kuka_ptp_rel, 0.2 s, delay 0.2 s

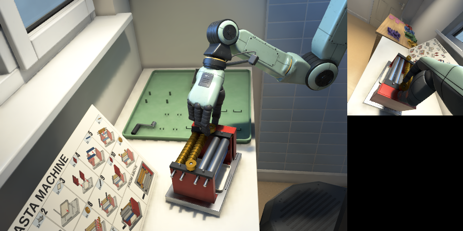R joints -64 11 116 27 -99 -38, 194 475 155, 1 0 -100, -38 92 0, 16, tips 20 32 149, 21 81 150, 8 52 89, -14 48 80. Torso joints 689. Base. Camera -366 913 720, 70 -40 -59, -56 -82 -11

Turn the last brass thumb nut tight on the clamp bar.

GRIP(9.3)
SET_index({index_x 0.1, index_y -3.3, index_z -0.3})
